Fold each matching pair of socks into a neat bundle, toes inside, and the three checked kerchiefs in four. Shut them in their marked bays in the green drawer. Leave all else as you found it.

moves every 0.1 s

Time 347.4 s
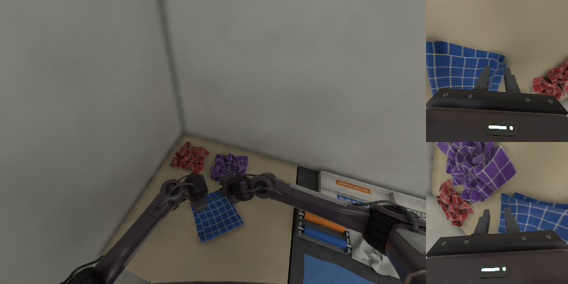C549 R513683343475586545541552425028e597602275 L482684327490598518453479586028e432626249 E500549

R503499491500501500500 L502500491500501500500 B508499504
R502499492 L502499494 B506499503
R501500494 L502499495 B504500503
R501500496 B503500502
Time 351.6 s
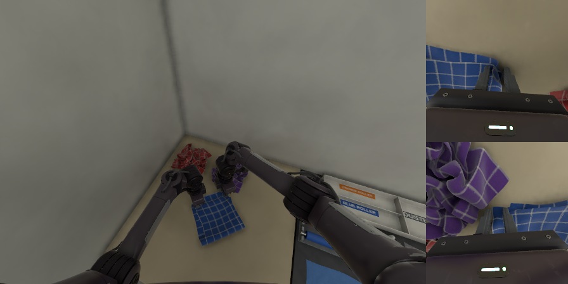C549 R515699344502600496537495407023e557600293 L483699332502600495463505593027e446624258 E500549

L500500500500500500497
R500500499500500500497
L500500499501500500497
R501500499500500500497 L500500499
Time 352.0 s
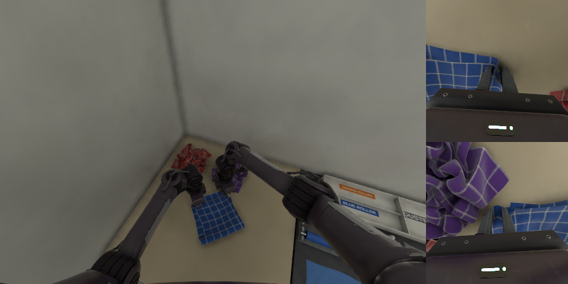C549 R515699344502600495537495407018e557600293 L483699332502600495463505593022e446624258 E500549

L500500499500500500497
R501500499500500500497
L500500499500500500497
R501500498500500500497
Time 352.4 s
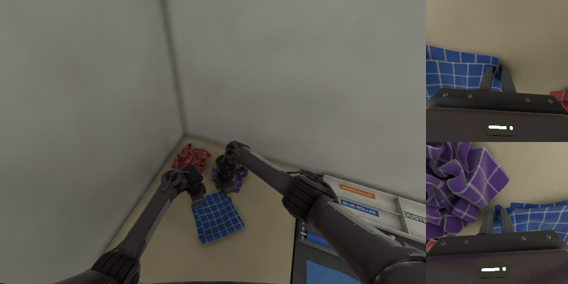C549 R515699344502600495538494407014e556600293 L483699332502600495463505593016e446624258 E500549

L500501499500500500497
R502500498501501500497
L500501498500500500497
R502501499500500500497
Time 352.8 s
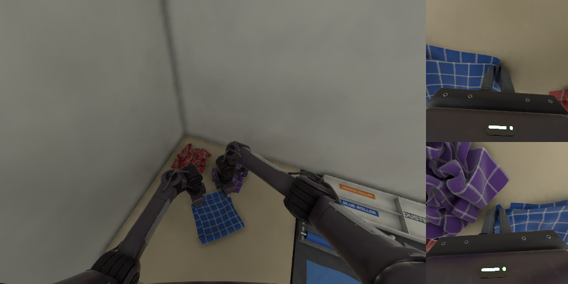C549 R515699344502600496537495407009e557601293 L483698332502600495463505593013e446624258 E500549

R501501499 L500501498500500500497
hold
L500502498500500500497
hold
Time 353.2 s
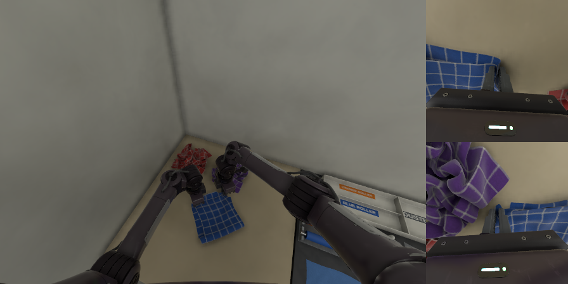C549 R515699344502600495537495407007e557600293 L483698332503600496463505593009e446624258 E500549

hold
L500502498
hold
R501501499500500500497 L500502498500500501497
R501500499500500500504
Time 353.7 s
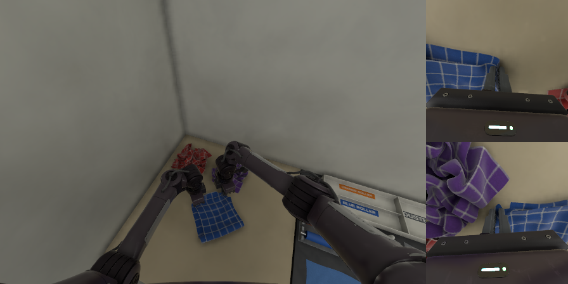C549 R515699344502600495537495407007e557600294 L483698332502600496463505593006e446624259 E500549

L500503498
R502500499500500500504
L500502498499500500497
R502501499500501500504 L500502498500500500504
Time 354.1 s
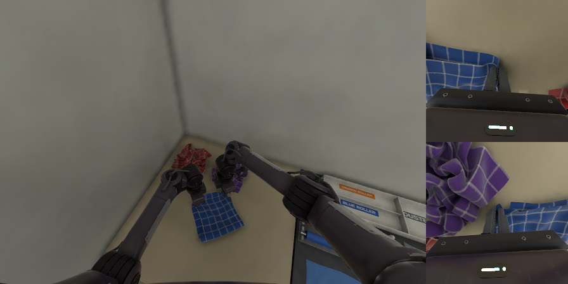C549 R514698344502600495538495407004e557600294 L483697332502600495463505593003e446624259 E500549

L499504498500500500504
hold
hold
hold
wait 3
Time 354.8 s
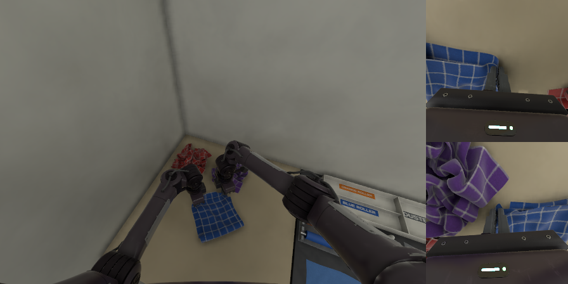C549 R514698345502600495537495407004e557600294 L483697332503600495463505593003e446624258 E500549

R503491496504500501500 L501494495
R505481492507500502500 L502484490500500501500
R508477486507500504504 L505478485503500502504
R508476482505499505500 L507476482506499501500
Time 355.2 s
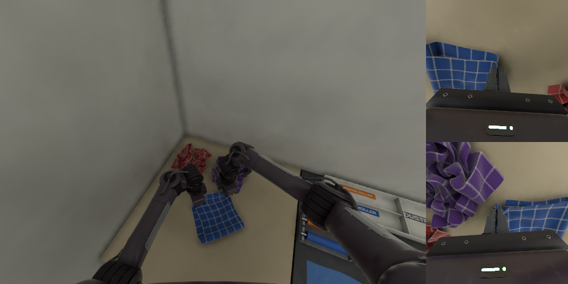C549 R516692341498600503537503407002e570603288 L484692328502600497463503593002e448626252 E500549

R508477481505498504500 L508477480507499501500
R507477482505498504500 L507478481507499501500
R507478483504498504500 L507479482507499500500
R507479483504499504500 L507479482507499500500
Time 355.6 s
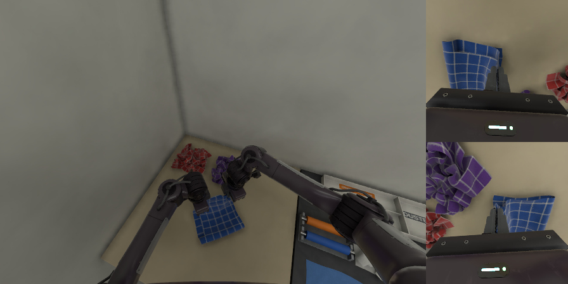C549 R519682334492599510539513409002e584604283 L488682321501600508461493592002e444628242 E500549

R508480481505499503500 L507480481505499499500
R509482479506500502500 L508482479503499497500
R509483478506500501500 L509483478503499496500
R508483478505500501500 L509483478503499496500
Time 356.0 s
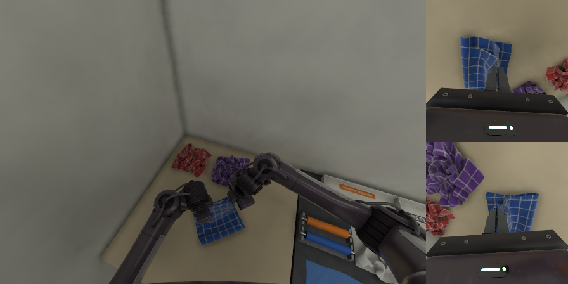C549 R523674325488598519539522411002e596603275 L491674312504599515459488591002e441628232 E500549

R508483479505500501500 L508484478503499496500
R508483479505500501500 L508484479503499496500
R508483479506500501500 L508483479503499495500
R508484479505500501500 L509484478502499496500
